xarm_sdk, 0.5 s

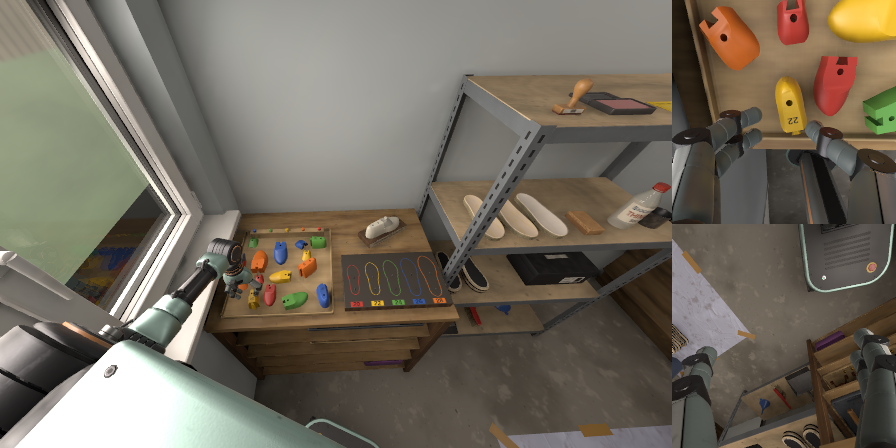R 182 -280 937, 1 -10 -99, 15 98 -10, 126, tips 0 -75 146, 12 74 147, -12 74 147. L 403 470 903, -2 -1 -100, 36 -93 0, 41, tips 0 29 145, 12 -29 147, -12 -29 147. Base. Camera 127 29 1680, 65 24 -72, 35 -94 0
right.set_servo_cartesian([181.7, -279.8, 937.2, -174.4, 1.4, 171.5])
right.set_gripper_position(850)
right.move_thumb(0.0, -74.9, 145.6)
right.move_index(11.5, 73.7, 146.7)
right.move_middle(-11.5, 73.7, 146.7)
left.set_servo_cartesian([403.4, 470.2, 902.5, 179.7, 1.4, 21.0])
left.set_gripper_position(277)
left.move_thumb(0.0, 29.4, 145.2)
left.move_index(11.5, -28.7, 146.8)
left.move_middle(-11.5, -28.7, 146.8)
base.move(0.0, 0.0, 0.0)

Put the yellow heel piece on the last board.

right.set_servo_cartesian([181.6, -279.7, 937.3, -174.4, 1.4, 171.5])
right.move_index(11.5, 73.6, 146.8)
right.move_middle(-11.5, 73.6, 146.8)
left.set_servo_cartesian([410.3, 463.8, 899.8, 179.8, 0.1, 35.4])
left.set_gripper_position(286)
left.move_thumb(0.0, 29.9, 145.3)
left.move_index(11.5, -29.2, 146.9)
left.move_middle(-11.5, -29.2, 146.9)
